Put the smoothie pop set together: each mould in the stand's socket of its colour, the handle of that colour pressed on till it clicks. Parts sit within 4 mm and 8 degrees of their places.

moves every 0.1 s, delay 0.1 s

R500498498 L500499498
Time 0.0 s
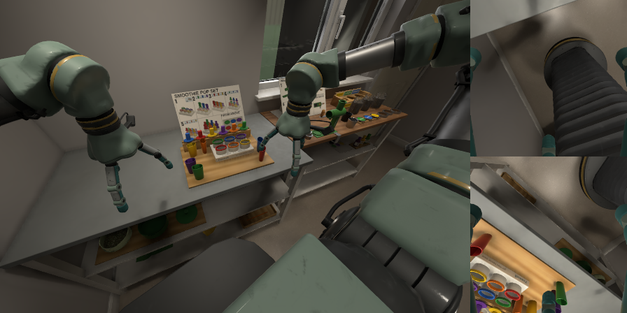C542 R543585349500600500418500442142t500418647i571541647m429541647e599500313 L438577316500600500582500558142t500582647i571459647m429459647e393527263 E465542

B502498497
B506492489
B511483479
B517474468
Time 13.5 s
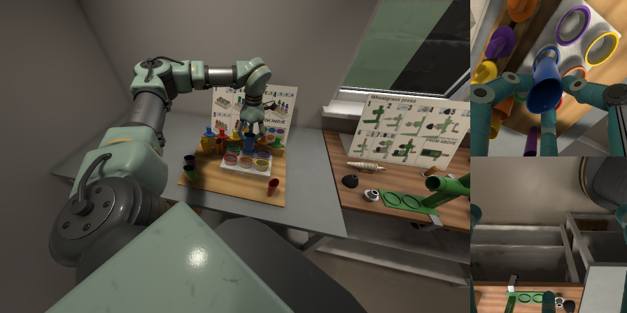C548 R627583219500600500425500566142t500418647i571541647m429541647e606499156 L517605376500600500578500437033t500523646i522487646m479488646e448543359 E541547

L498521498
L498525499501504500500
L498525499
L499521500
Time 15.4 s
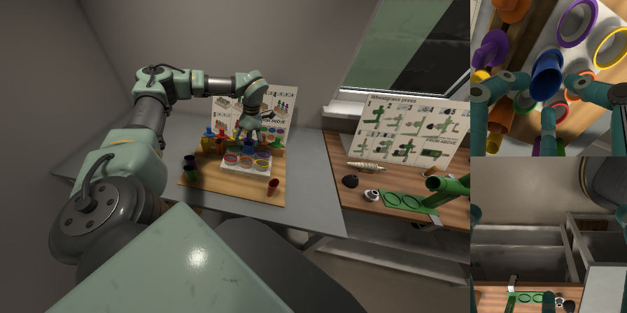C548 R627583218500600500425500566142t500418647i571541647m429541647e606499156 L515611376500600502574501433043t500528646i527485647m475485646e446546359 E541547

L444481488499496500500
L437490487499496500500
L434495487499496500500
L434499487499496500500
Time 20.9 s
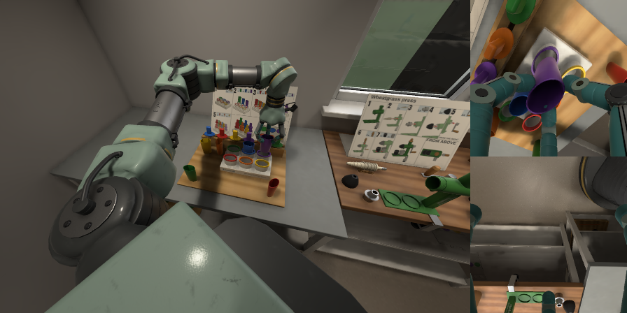C548 R627583218500600500425500566142t500418647i571541647m429541647e606499156 L534604372500600500578500438033t500525646i522488647m479488646e464543360 E541547

hold
L499499499
hold
hold
hold
L498499500
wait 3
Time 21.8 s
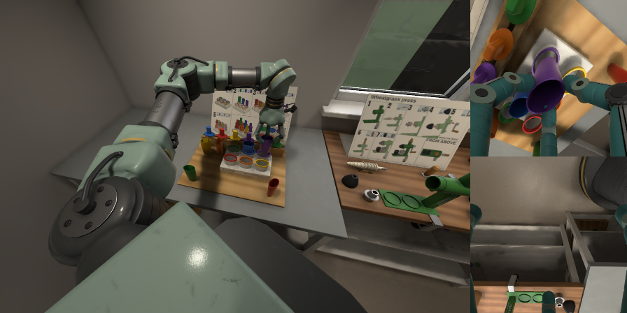C548 R627583218500600500425500566142t500418647i571541647m429541647e606499156 L534604372500600500578500437033t500525646i522488647m479488646e464543361 E541547

L498506499502499501500i492504497m506500498
L497513500503498501500
L497521499
L498525499
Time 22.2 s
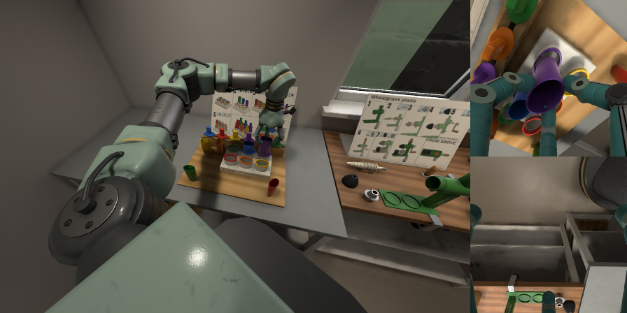C548 R627583218500600500425500566142t500418647i571541647m429541647e606499156 L533607372499600502579502439033t500525646i522488647m479487646e464544361 E541547

L499524500
L499521499
L499515500
L499511499
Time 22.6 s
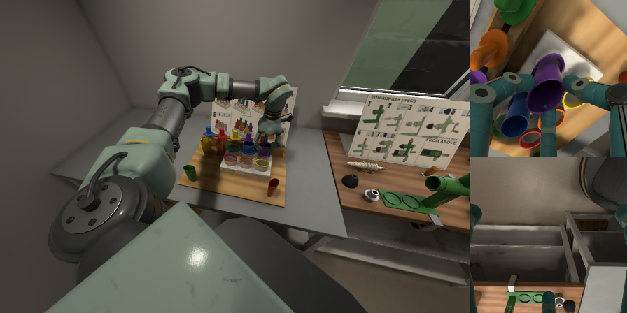C548 R627583218500600500425500566142t500418647i571541647m429541647e606499156 L533615372499600502579502439033t500525646i522488647m479487646e464549361 E541547

hold
hold
hold
hold
L499500500t500498500i496502499m503501500
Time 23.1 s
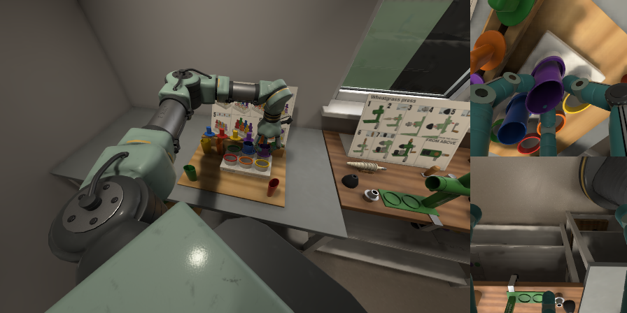C548 R627583219500600500425500566142t500418647i571541647m429541647e606499156 L533617372500600503579502439033t500524646i522488647m479487646e464550361 E541547

L499499499t500501500i499500500m500500501
L499498499t500502500i501499500m499499500
L499496499t500503500i502499500m498498500
L498486499500498500500t500504500i503498500m497498499
L494475498500496500500
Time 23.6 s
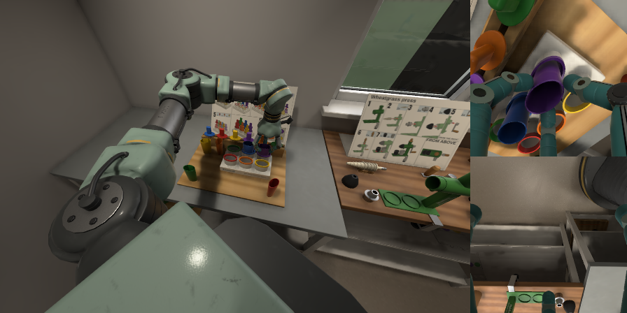C548 R627583219500600500425500566142t500418647i571541647m429541647e606499156 L533617372499600502579502439038t500527646i524486647m477486646e464550361 E541547

L482468495500492500500i503499500m498499500
L467469491500488500500t500501501m498499501
L451475487499484500500t500501501
L441482484499481499500t500501500
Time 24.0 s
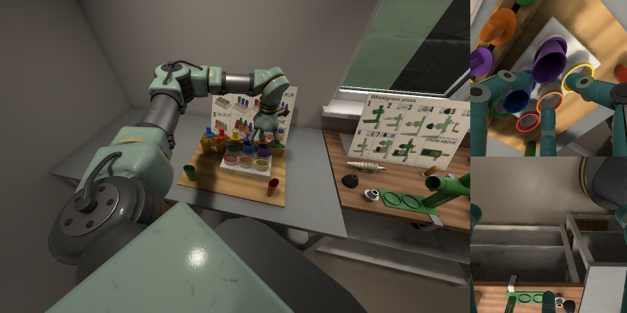C548 R627583218500600500425500566142t500418647i571541647m429541647e605499156 L527607370499600503585502447044t500530646i527485647m475485646e459545361 E541547

L434489482499480499500t500501500m499500500
L432493482499479500500
L432497481499479500500
L433499481499480500500
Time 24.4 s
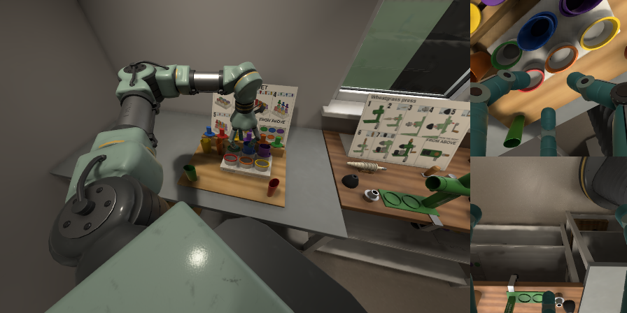C548 R627583219500600500425500566142t500418647i571541647m429541647e606499156 L503604364500600502596501471045t500531647i527485647m474484647e433545356 E541547

L433502481499480500500
L433503481499480500500
L432505481499479500500
L433507481500480500500
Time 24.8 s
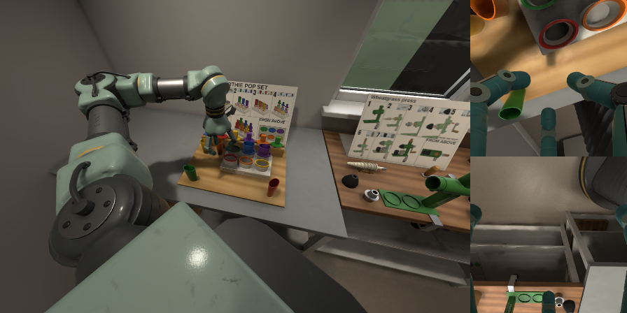C548 R627583219500600500425500566142t500418647i571541647m429541647e606499156 L480605358500600501600500495046t500531647i527485647m473484647e411549345 E541547

L434511481500480500500
L438516482499481500500
L451520486499483500500
L466521490499487501500
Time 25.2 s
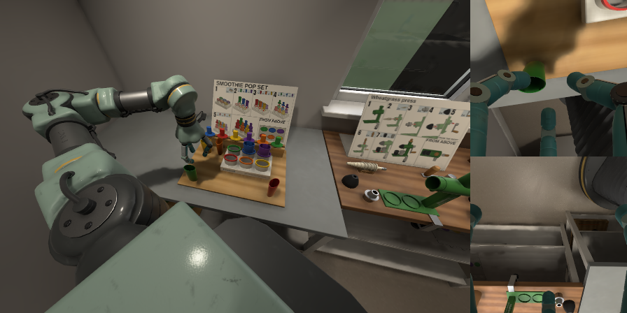C548 R627583219500600500425500566142t500418647i571541647m429541647e607499156 L460610352501600500599499517046t500531647i527485647m473484647e393553328 E541547

L482516494500492501500
hold
hold
hold
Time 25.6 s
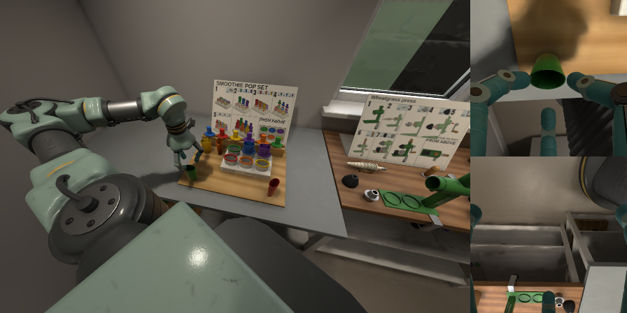C548 R627583219500600500425500566142t500418647i571541647m429541647e607499156 L455614351500600500597500524046t500531647i527485647m473484647e390554324 E541547

hold
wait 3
L501499499
hold
hold
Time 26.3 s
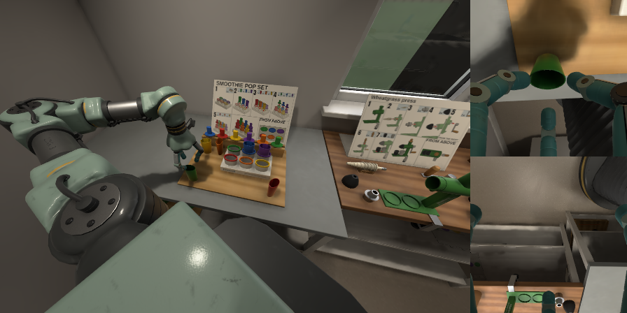C548 R627583219500600500425500566142t500418647i571541647m429541647e607499156 L455614351500600500597500524046t500531647i527485647m473484647e390554325 E541547

hold
L499507499
L498516500
L498524500
L499526500t500496500i495502500m504502500
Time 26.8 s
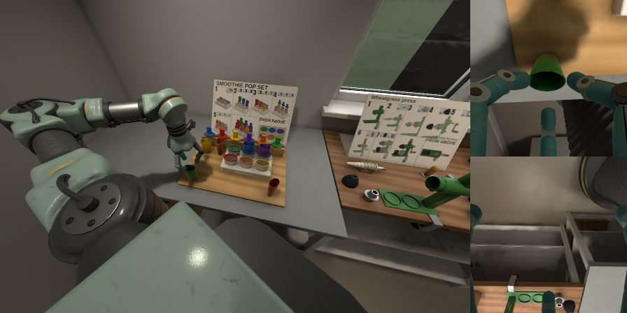C548 R627583219500600500425500566142t500418647i571541647m429541647e607499156 L455618351500600500597500524046t500531647i527485647m473484647e390554325 E541547

L499522499t500495500m504503500
L500515499t500495500i495503500m504503500
L499507499t500495500i495503500m504503500
Lt500499500i498501499m502501499
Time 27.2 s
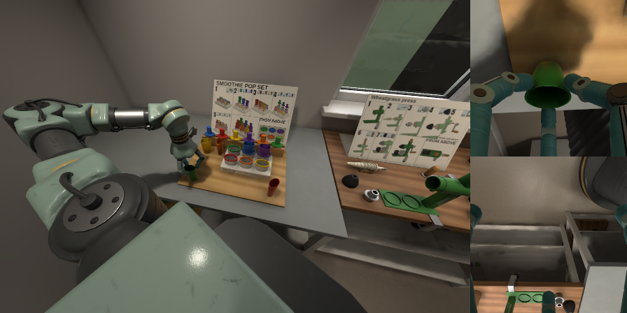C548 R627583219500600500425500566142t500418647i571541647m429541647e607499156 L455625351500600500597500524036t500526647i522487647m477487647e391554325 E541547

Lt500497498i494503497m506503497
L500497499t500496498i493504497m507504497
L502487500
L505474503i494503498
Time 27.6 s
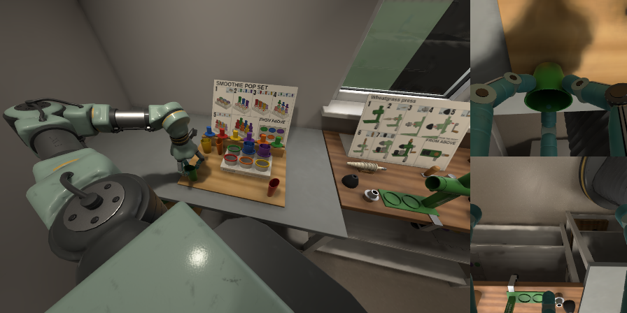C548 R627583219500600500425500566142t500418647i571541647m429541647e607499156 L455625351500600500597500524033t500525646i521488646m478488646e391554325 E541547

L516463510500499500500i494502498
L527458518
L539460526500499500500
L547464531500499500500
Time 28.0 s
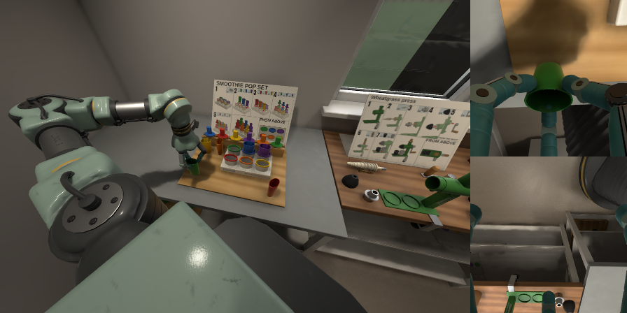C548 R627583219500600500425500566142t500418647i571541647m429541647e607499157 L459615354500600500597500525033t500525646i521489646m478488646e394553329 E541547

Re501500502 L551470534e549487544
L553474535500499500500e553484541
L554478536
L554482536500498500500
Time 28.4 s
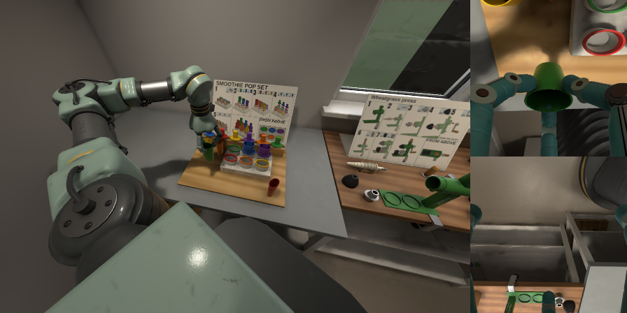C548 R627583219500600500425500566142t500418647i571541647m429541647e606499156 L478604367500600500597500526033t500525646i521489646m478488646e414548346 E541547

L553488535
L549495533
L538505525
L525513516
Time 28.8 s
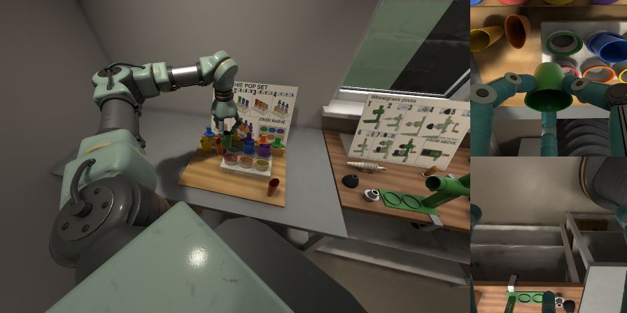C548 R627583219500600500425500566142t500418647i571541647m429541647e606499156 L495601379500600499596501527033t500525646i521489646m478488646e431545355 E541547

L512512507501499499500
hold
hold
L499499499501500500500
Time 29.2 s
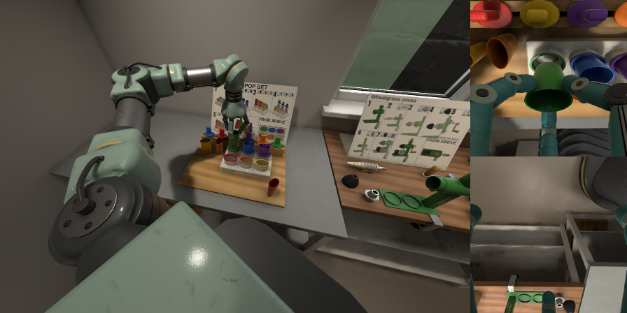C548 R627583218500600500425500566142t500418647i571541647m429541647e606499156 L500604382500600500596500528033t500525646i521489646m478488646e434546356 E541547

hold
hold
L499505500500502500500
L498511501500504500500
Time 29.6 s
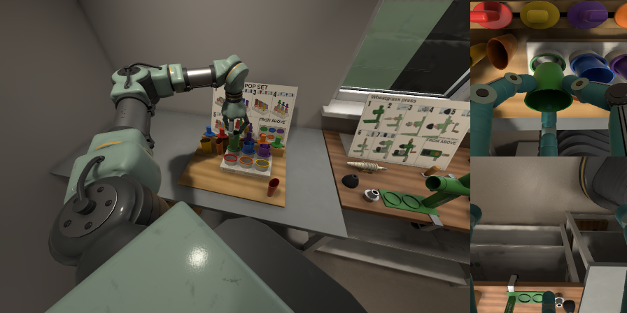C548 R627583219500600500425500566142t500418647i571541647m429541647e606499156 L500604382500600500596500528033t500525646i521489646m478488646e434546356 E541547

L498520501500504500500
L498524500
L499524499
L499521499
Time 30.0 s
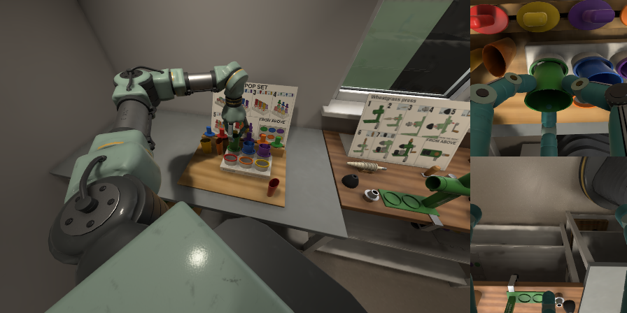C548 R627583219500600500425500566142t500418647i571541647m429541647e606499156 L500610383500600500597500524033t500525646i521489646m478488646e434549356 E541547

L499515499
L499510499
L500505499
L500502499
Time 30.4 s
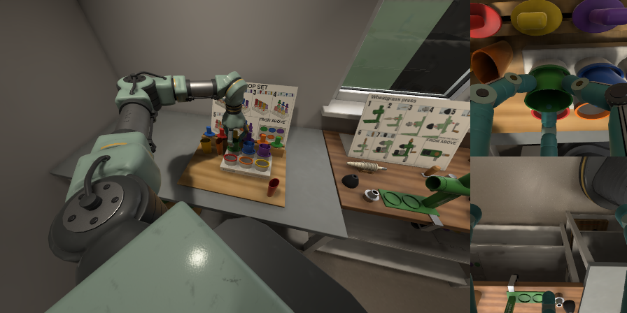C548 R627583219500600500425500566142t500418647i571541647m429541647e606499156 L500617382500600500597500524033t500525646i521489646m478488646e434552356 E541547

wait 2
L499499499t500498499i497501499m503502499
L499498499t500501500i499500500m500501500
L499497499t500502500i501499500m499499500
L499495499t500503500i502499500m498498500
L498486499500499500500t500504500i504498500m497498500
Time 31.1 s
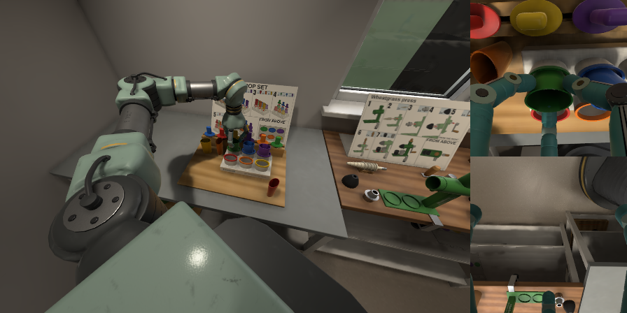C548 R627583219500600500425500566142t500418647i571541647m429541647e606499156 L500617383500600500597500524036t500526646i522488647m476487646e434551356 E541547

L495476500500496500500t500503500
L482472504500493500500t500502500i504498500m498499500
L468474509500489500500t500501500i502498500m499499500
L451483514500485500500
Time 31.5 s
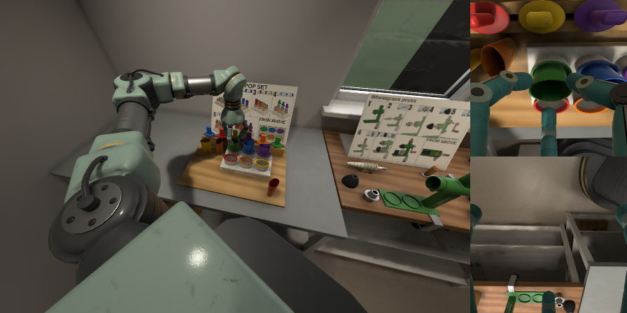C548 R627583219500600500425500566142t500418647i571541647m429541647e606499156 L497610383500600500596500529044t500530646i526486647m474485646e430549355 E541547

L441492518500482500500t500501500
L435502520500481500500
L437509519500482500500
L450516514500485500500
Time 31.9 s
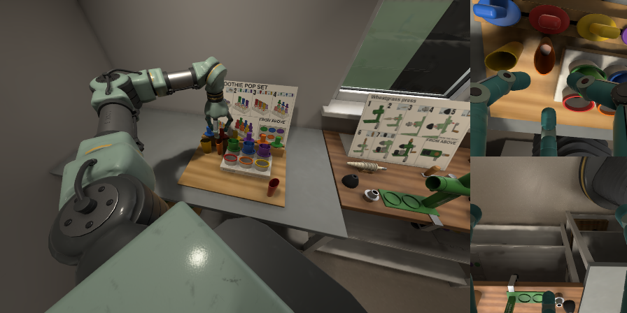C548 R627583219500600500425500566142t500418647i571541647m429541647e606499156 L478608390500600500588500548045t500531646i526485647m474485646e418549349 E541547

L465520509500488500500
L482516504
L492508502501496501500
hold
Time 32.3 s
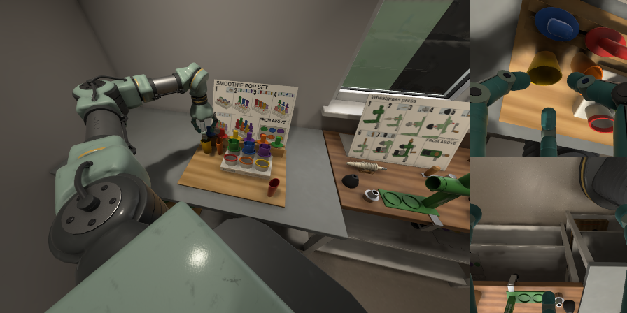C548 R627583219500600500425500566142t500418647i571541647m429541647e606499156 L466614393500600500581500559045t500531646i526485647m474485646e414551346 E541547

hold
L500498499500500500500
hold
hold
L499507499
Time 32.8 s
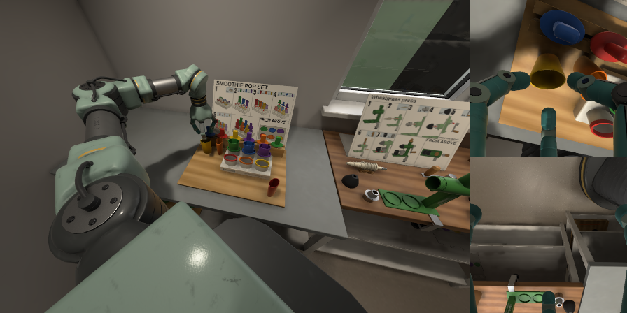C548 R627583219500600500425500566142t500418647i571541647m429541647e606499156 L466614393500600500580500559045t500531646i526485647m474485646e413551346 E541547

L499516499
L499525499500501500500
L499527499t500497500i496502500m503502500
L500522499t500491500m504502500
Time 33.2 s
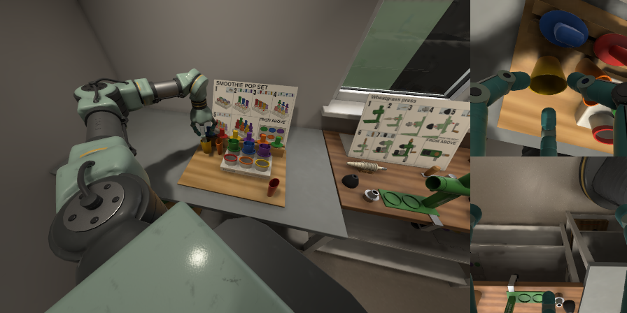C548 R627583219500600500425500566142t500418647i571541647m429541647e606499156 L466620393500600500581500559045t500531646i526485647m474485646e414553346 E541547

L499514499t500496500i496503500m504502500
L500507499t500496500i496503500m504502500
Lt500497500i496502500m501501500
Lt500497499i496502498m504502498
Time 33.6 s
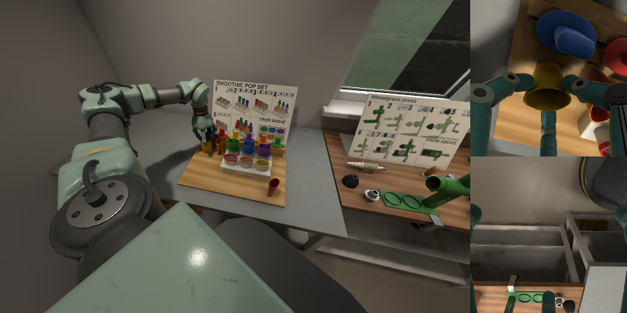C548 R627583219500600500425500566142t500418647i571541647m429541647e606499156 L466625393500600500581500559035t500525646i522488647m477487647e414554347 E541547

L500497499t500496498i493503497m507504497
L499487499t500498499i496502498m505503498
L500474499500501500500
L504457497500503500500
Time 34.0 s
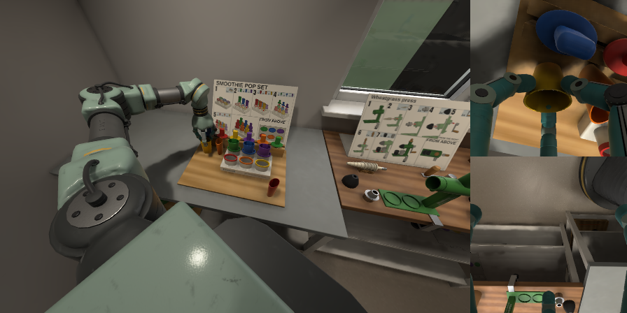C548 R627583219500600500425500566142t500418647i571541647m429541647e606499156 L466625393500600500581500559033t500524646i521488646m477487646e414554347 E541547

L510445494500505500500
L519441488500506500500e508482504
L529444484500507500500e513480507
L539454478500507500500t500497499i495502498m506503498
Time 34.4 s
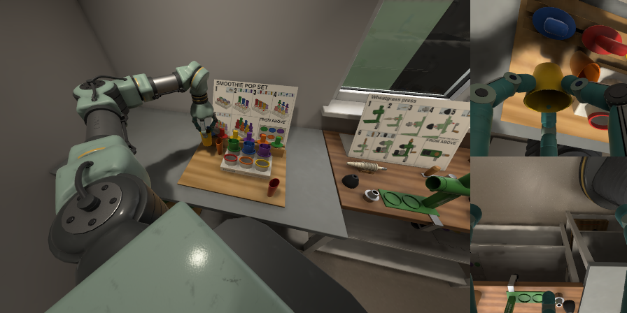C548 R627583219500600500425500566142t500418647i571541647m429541647e606498156 L470607391500600500584500554034t500524646i521488646m477487646e415549347 E541547

L547463475500507500500
L553474471500507500500
L556481469500507500500
L557489468500508500500
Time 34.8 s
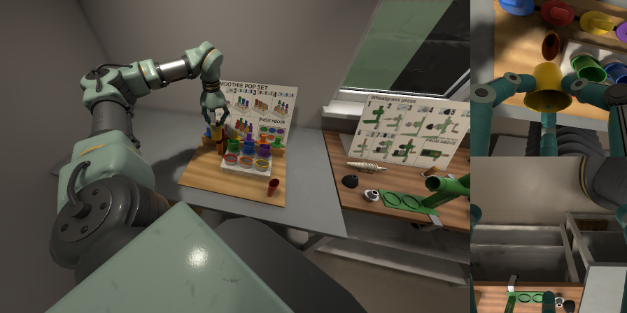C548 R627583219500600500425500566142t500418647i571541647m429541647e606499156 L486595383500600501588499547033t500524646i521488646m478487646e425544352 E541547

L558494468500507500500i497501499m504502499
L558498468499507500500
L558501468499507500500
L558504468500507500500t500498499
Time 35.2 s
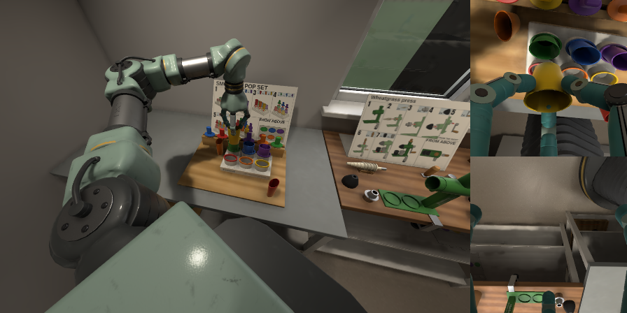C548 R627583219500600500425500566142t500418647i571541647m429541647e606499156 L505593373500600500592500539034t500524646i521488646m477487646e439542357 E541547

L557508469500507500500
L552513471500507499500
L545518475500506499500
L530523482500505499500
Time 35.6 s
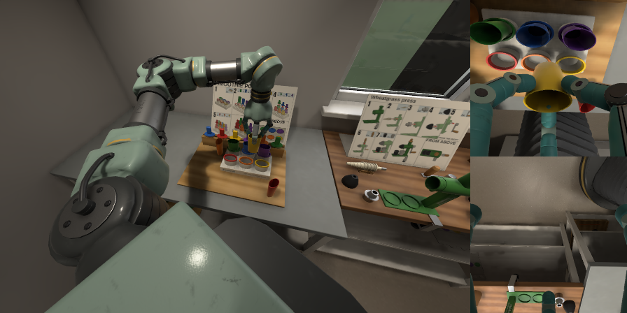C548 R627583219500600500425500566142t500418647i571541647m429541647e606499156 L524597363499600500595500532034t500524646i521488646m477487646e456544360 E541547

L517524490
L505517496
L500509499
hold
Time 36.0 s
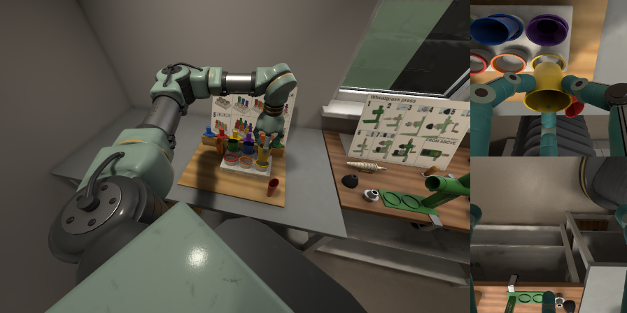C548 R627583218500600500425500566142t500418647i571541647m429541647e606499156 L530604359500600500596500528034t500524646i521488646m477487646e460548361 E541547

hold
hold
L500504500500502500500
L500511500500504500500
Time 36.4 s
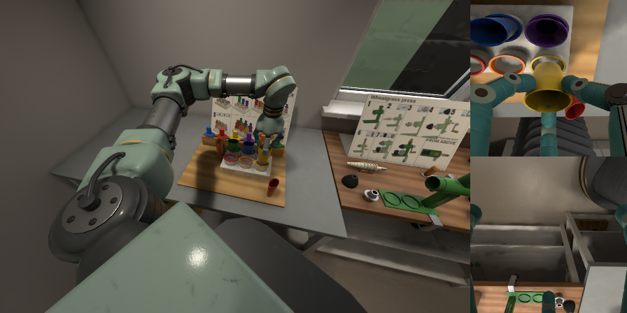C548 R627583218500600500425500566142t500418647i571541647m429541647e606499156 L530605360500600500596500528034t500524646i521488646m477487646e460548361 E541547

L499520500
L498525500
L498525499
L499521499
